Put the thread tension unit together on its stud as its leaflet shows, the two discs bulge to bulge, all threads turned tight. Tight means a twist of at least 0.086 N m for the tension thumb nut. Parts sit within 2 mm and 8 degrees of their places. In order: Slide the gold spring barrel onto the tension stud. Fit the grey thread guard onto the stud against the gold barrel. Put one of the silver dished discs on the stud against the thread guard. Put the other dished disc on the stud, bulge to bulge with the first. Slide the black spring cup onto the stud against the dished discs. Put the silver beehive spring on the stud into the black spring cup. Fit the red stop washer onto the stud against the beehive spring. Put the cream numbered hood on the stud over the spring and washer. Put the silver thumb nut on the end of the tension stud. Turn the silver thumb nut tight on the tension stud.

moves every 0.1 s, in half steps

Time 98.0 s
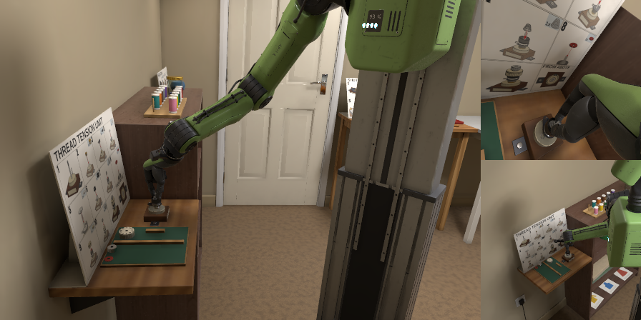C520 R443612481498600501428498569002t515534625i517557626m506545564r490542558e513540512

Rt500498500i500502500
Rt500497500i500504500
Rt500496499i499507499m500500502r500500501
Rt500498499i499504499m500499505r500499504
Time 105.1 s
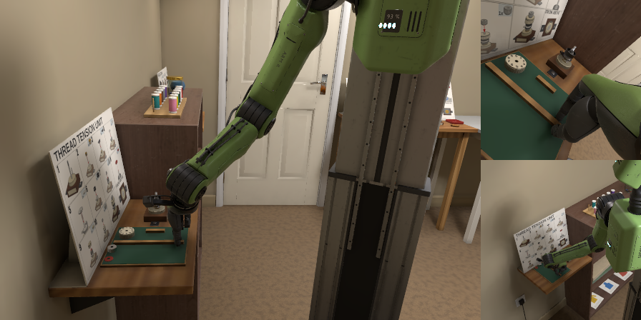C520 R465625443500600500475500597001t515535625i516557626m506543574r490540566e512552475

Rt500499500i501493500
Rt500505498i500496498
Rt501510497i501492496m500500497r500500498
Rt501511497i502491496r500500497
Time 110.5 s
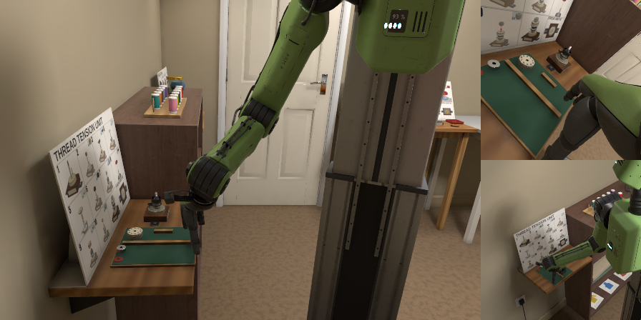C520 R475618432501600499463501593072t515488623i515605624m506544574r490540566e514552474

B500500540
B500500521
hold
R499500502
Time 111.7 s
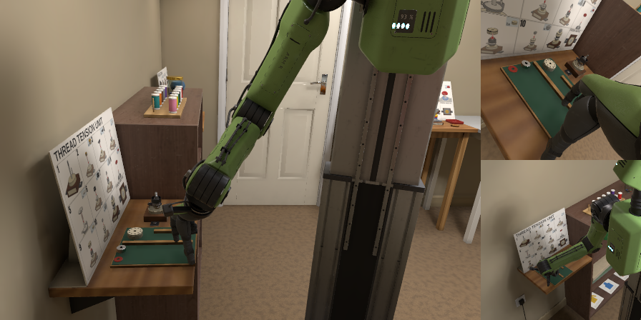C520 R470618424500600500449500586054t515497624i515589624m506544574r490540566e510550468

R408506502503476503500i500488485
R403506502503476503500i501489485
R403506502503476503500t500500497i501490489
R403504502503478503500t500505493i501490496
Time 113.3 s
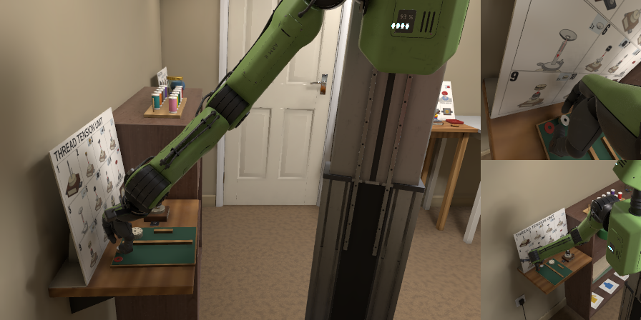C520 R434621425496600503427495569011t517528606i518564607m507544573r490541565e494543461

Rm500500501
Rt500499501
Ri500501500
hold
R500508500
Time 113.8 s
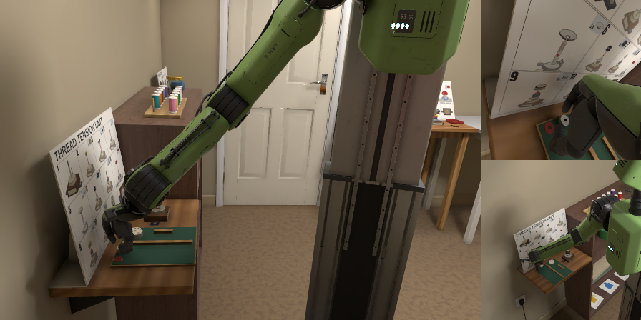C520 R434621425496600503427495569012t517528606i518567607m507544575r490540566e494543461

R500524500497500497500
R500534500497500497500
R500530500497502497500
R500524500497500497500
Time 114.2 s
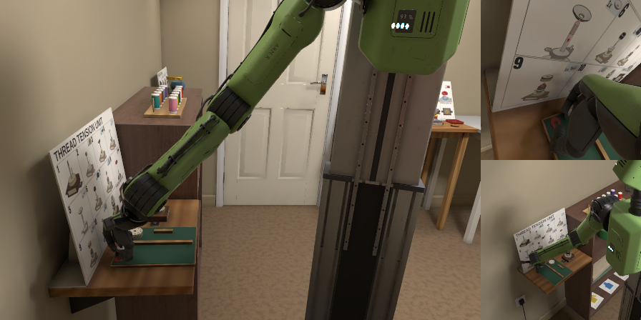C520 R434627425499600501428498569013t517528606i518567607m507544575r490540566e495544457

R500520500497500497500
R502518501
hold
hold
Rt500502500i500498501
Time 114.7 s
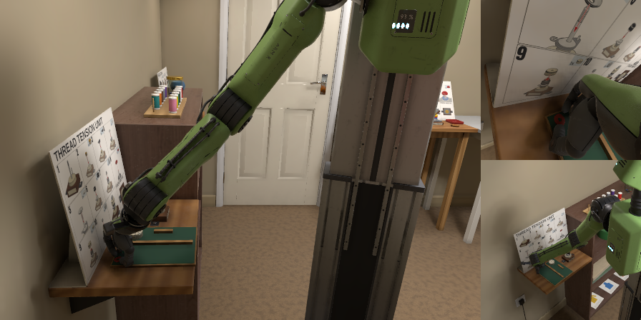C520 R434630425500600500428500569013t517528606i518567607m507544575r490540566e496545455

Rt500505500i500496501
hold
Ri500495500
Ri500495500
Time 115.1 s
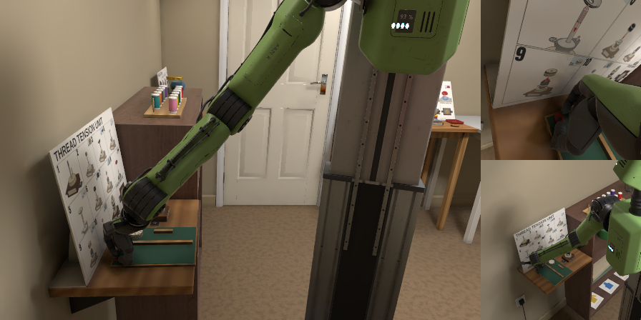C520 R434630425500600500428500569006t517532606i518564608m507544575r490540566e496545455

Rt500501500i500495500
Rt500502500i500495500
Rt500499500i500499500
Rt501501498i501497498m500500498r500501499
Rt501504497i501495497m500500497r500500497
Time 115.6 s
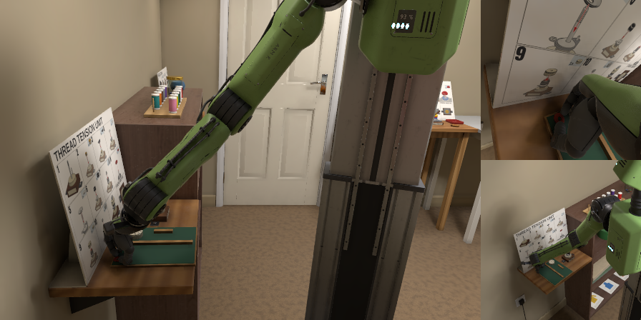C520 R434630425500600500428500569005t518532606i518561607m507544574r490540565e496545455

Rm500500497
Rt500506498i501494498m500500497r500500497
Rm500500497r500500497
R501494498m500500497r500500497
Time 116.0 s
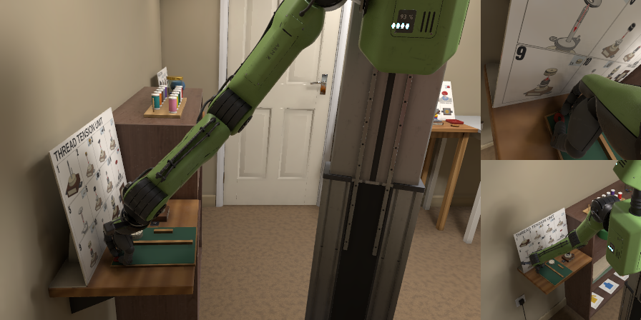C520 R434630425500600500428500569005t517532606i518561608m507544570r490540561e496545455

R501488498501500503500m500500497r500500497
R500482500
R500480500503500503500t501506497i501494497m500500497r500501497
R499478502
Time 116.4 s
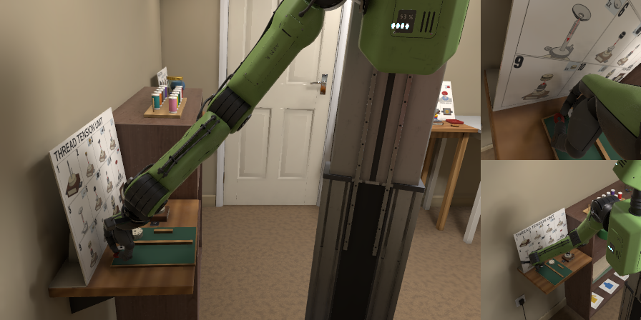C520 R434626425498600501428498569005t517532607i518561608m507544566r490541558e496544457

R500478500503500503500t501504498i501495498m500500497
R500486500t500502499i500497499m500501498r500502499
R500494500m500501500r500501500
Rm500500502r500501501
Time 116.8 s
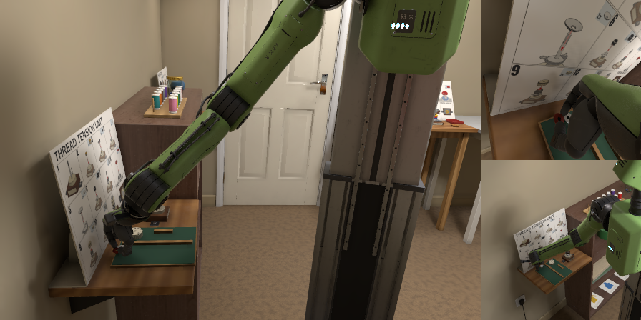C520 R434624425497600502428496569006t517532607i518561608m507545564r490542557e495544459

Rr500500502
hold
R503484497502496501500
R509466493503490503500
R516458487501480503500
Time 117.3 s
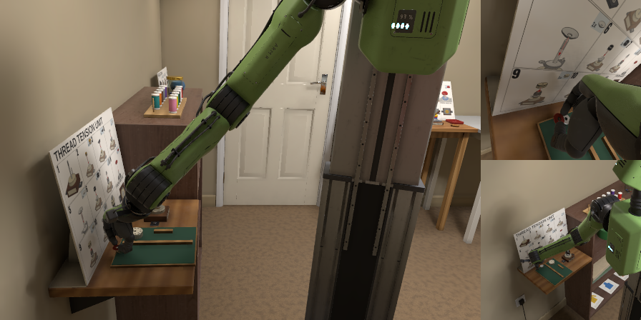C520 R435620424496600503426495567005t517532607i518561608m507544566r490542559e495543462

R526462485500472500500m500500501r500499501
R532466481501468498500
R534468477501468498500
R534470477499468497500t500503498i501496498r500500499
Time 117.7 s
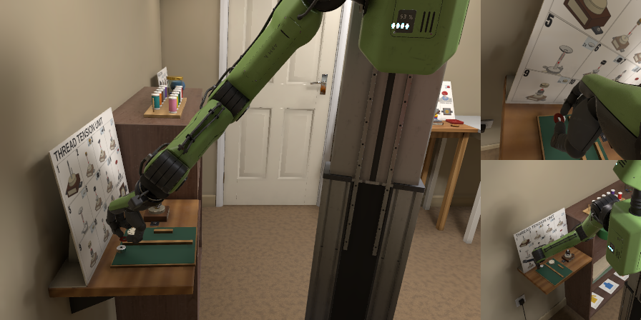C520 R441612420495600503413495549005t517532607i518561608m507544567r490541559e495541471

R533474479499470497500t500504498i501495498m500500498r500501499
R526480485499476497500t500502499i501497499
R517486490500484500500m500500499
R509494493i500497498m500500501
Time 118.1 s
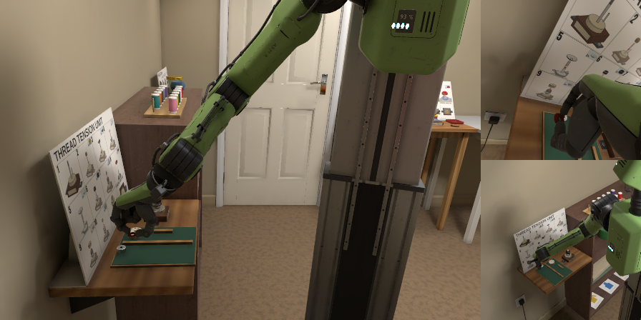C520 R446608417496600501406495533005t517532607i518561608m507544565r490542558e494539476

R504498495500498500500
hold
hold
hold
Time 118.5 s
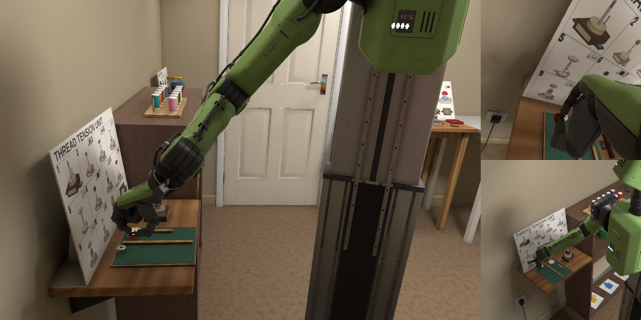C520 R446607417496600501405496531005t517532607i518561608m507544566r490542558e494539476

B500500494
B500500481
R499500502 B500500464
B500500450
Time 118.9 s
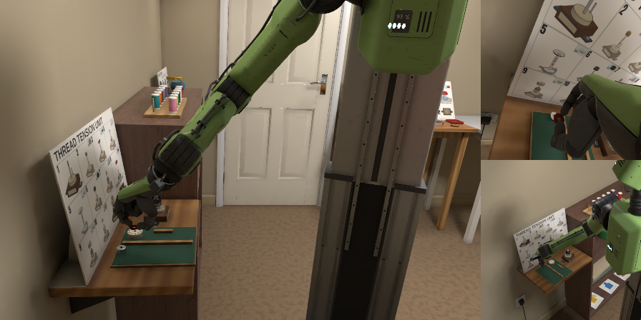C520 R444607427496600502408496538005t517532607i518561608m507544566r490542558e496539481

R500502504 B500500439
B500500431
B500500428
R500498500 B500500430
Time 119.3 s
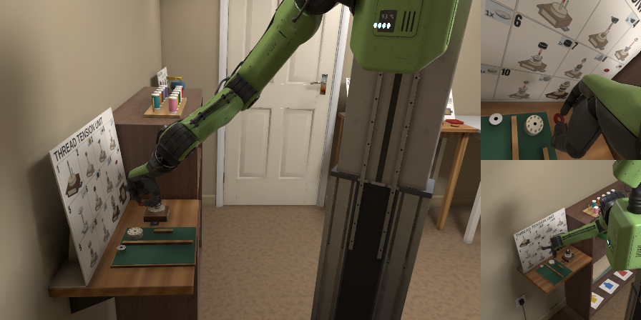C520 R442608457497600502417496556005t517532607i518561608m507544566r490542558e503539499

B500500436
B500500445
B500500457
R501500498 B500500473
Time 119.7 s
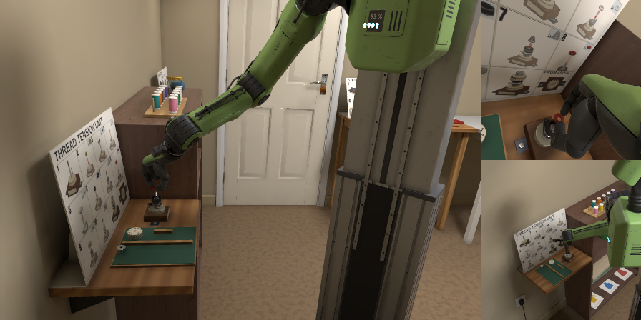C520 R444608480497600503427496568005t517532607i518561608m507544566r490542558e511538513

B500500489
R500498496
hold
R499500497
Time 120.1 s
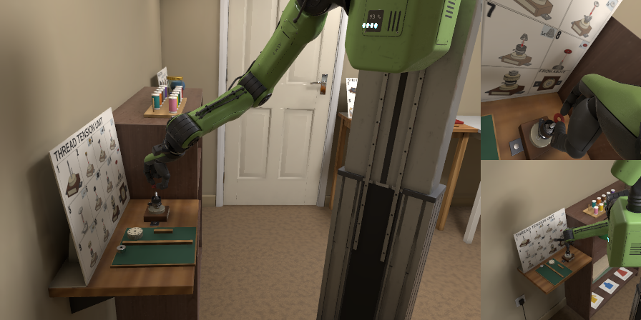C520 R444607480497600503427496569005t517532607i518561608m507544566r490542558e513539514

hold
hold
hold
R500512500498500499500
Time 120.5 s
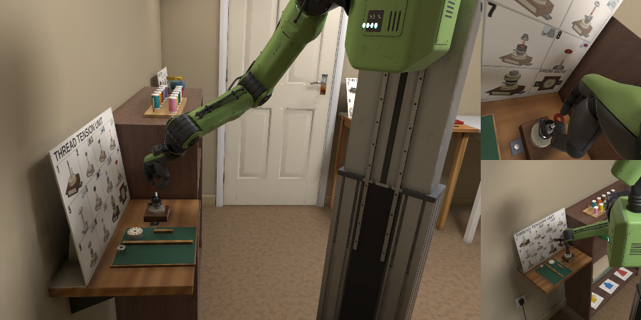C520 R444608480497600503427496568005t517532607i518561608m507544566r490542558e512539514

R501522503
R501516503499500497500
hold
hold
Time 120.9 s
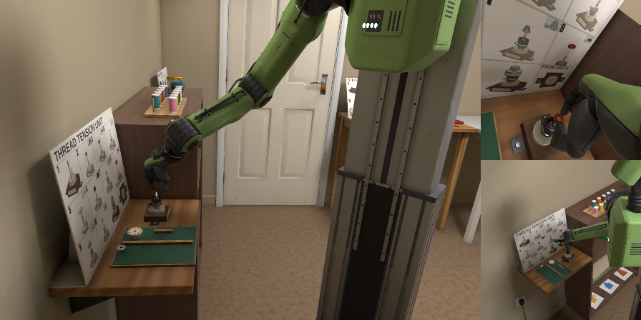C520 R444611481498600502427497569005t517532607i518561608m507544566r490542558e513540513

R502504501
R504508502498502499500
R504510502
R501510503
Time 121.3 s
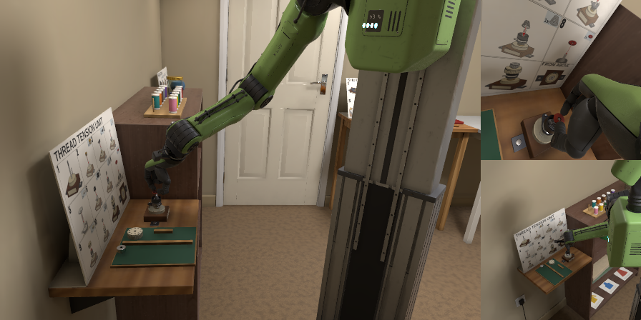C520 R444612481499600501428498569005t517532607i518561608m507544566r490542558e513540513

R499510502
R500508500498500499500
R501504498
hold
R500500500
hold
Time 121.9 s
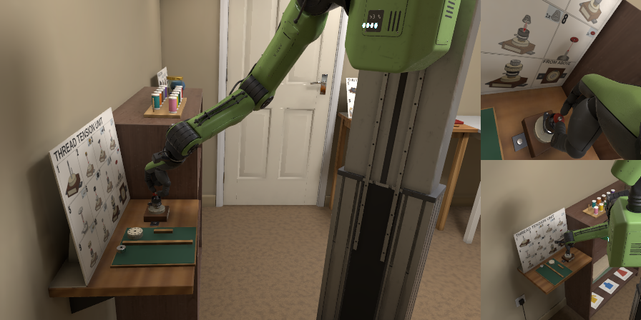C520 R444614481499600500428499569005t517532607i518561608m507544566r490542558e514541512

R500500500
R500504500
R500508500
R500508500
hold
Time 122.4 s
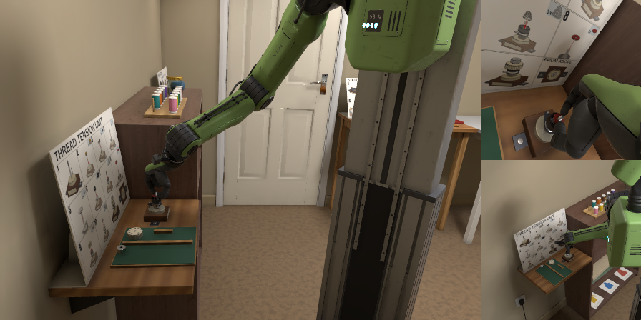C520 R444615481499600500428500569005t517532607i518561608m507544566r490542558e514541512

R501500498500500500500
hold
Rm500500501r500499501
Rt500499503i499501504
Rt500488513i497516515m500499503r500499502
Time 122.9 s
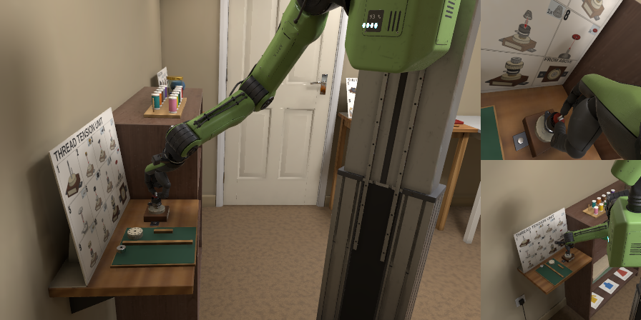C520 R444615481500600500428500569005t517532607i518560608m507544567r490541559e514541512

Rt499471518i496535518m500499505r500499504
Rt497463512i496540509m500500506r500499505
R500510504501500498500t500471504i498540504m500500502r500499505
Rt499483499i499536499m499500502
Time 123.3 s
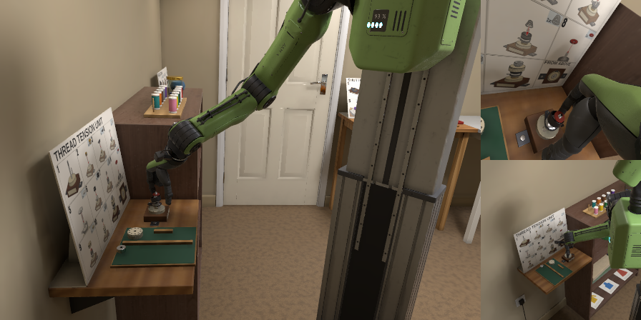C520 R446612479498600500427499569046t516496624i515570627m507544572r490540564e514541512

Ri500538496m499500502
R488524517t499497499i501546492m500500502
Ri501552489
Ri502557485
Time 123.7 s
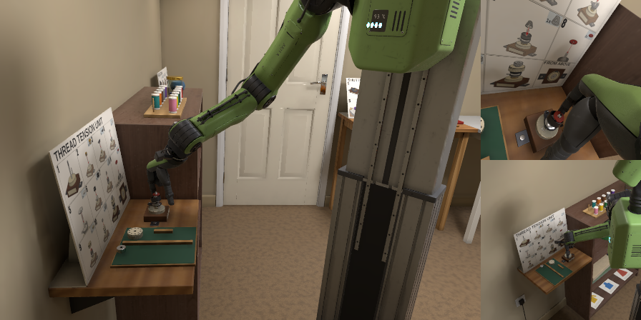C520 R446612479498600500427499569053t515488623i516569628m506543574r490540566e514541512

Ri503561482
Ri503563479
hold
R485524515t500504501i500550489
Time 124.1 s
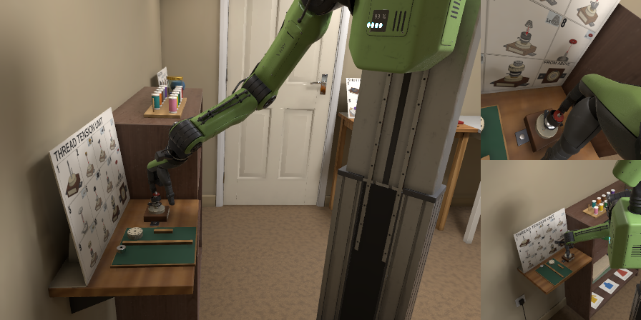C520 R446612479498600500427499569053t515488623i517569628m506543574r490540566e514541512

R481516518503500499500t500515502i499494499
R477504523504500500500t500516501i499488498
R484480513506500502500t500513500i499494500
R498450499507498505500t500510499i500533496
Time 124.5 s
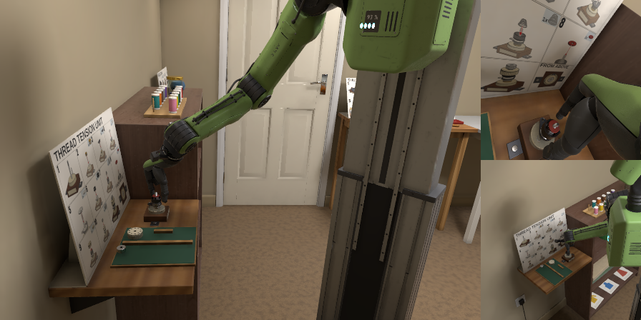C520 R442612483498600503427497569034t515504624i515563628m506543574r490540566e513539514

R504450484505490504500t500511500
R499470471502478501500t500504500i500506498
R489494465500470496500t500507500i500486499
R485504463500466496500i500485499
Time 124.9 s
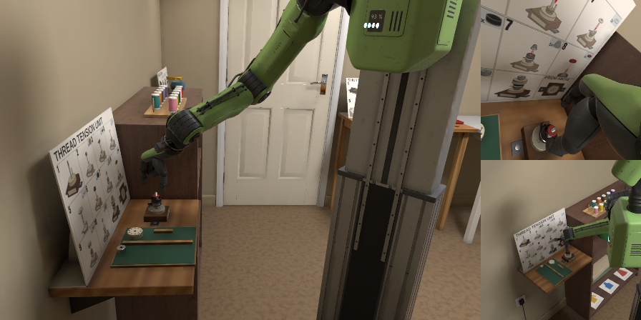C520 R442604478497600504419495558037t515513624i515586627m506543574r490540566e511537515

R489508460499466497500i500491498
R492508457499466497500
R491512455499466497500
R489518454498466499500
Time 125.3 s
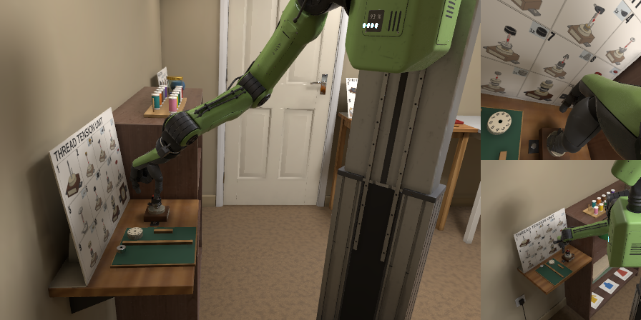C520 R440606469498600503407497536028t515517624i515577625m506543574r490540566e512539513

R485526453496466498500
R486534451498466499500
R487538449498466499500
R490540448500468500500
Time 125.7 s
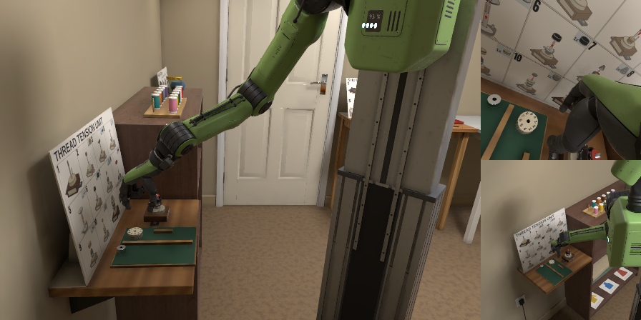C520 R436613458499600502401499511028t515517624i515577625m506543574r490540566e513544505

R490532457499474502500
R491522470499482502500
R495512485499490502500
R501504494
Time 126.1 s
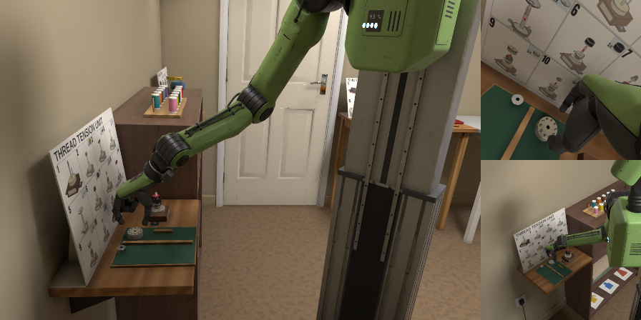C520 R435619451498600501400498496028t515517624i515577625m506543574r490540566e513547499

hold
hold
hold
hold
R499500502
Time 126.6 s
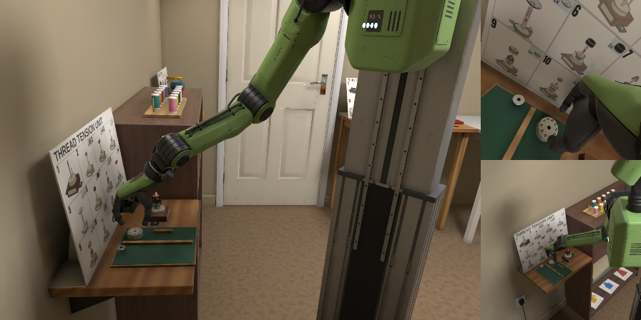C520 R435619451498600501400498496028t515517624i515577625m506543574r490540566e513547499

hold
hold
R503508497501500498500
R505516493499500497500
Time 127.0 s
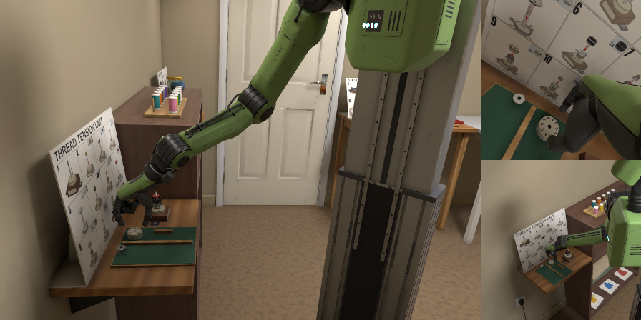C520 R435620451499600501400499496028t515517624i515577625m506543574r490540566e513547499

R505520493
R503522497499500497500
R502522501
R500518500
